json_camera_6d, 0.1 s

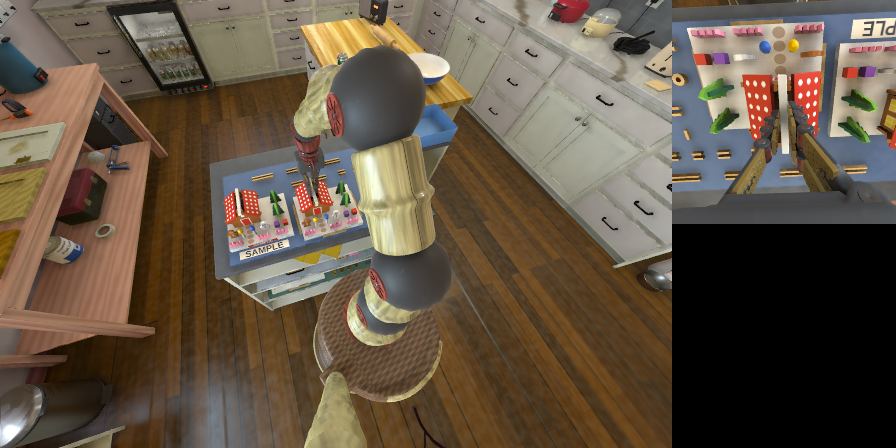R -91 -137 872, -2 50 87, -95 25 -17, 10. Base. Camera 836, 0 -50 -87
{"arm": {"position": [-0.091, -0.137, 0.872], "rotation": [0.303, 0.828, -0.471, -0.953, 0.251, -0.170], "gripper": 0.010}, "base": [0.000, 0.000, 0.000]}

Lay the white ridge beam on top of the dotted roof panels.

{"arm": {"position": [-0.092, -0.135, 0.875], "rotation": [0.303, 0.829, -0.470, -0.953, 0.259, -0.158], "gripper": 0.000}, "base": [0.000, 0.000, 0.000]}
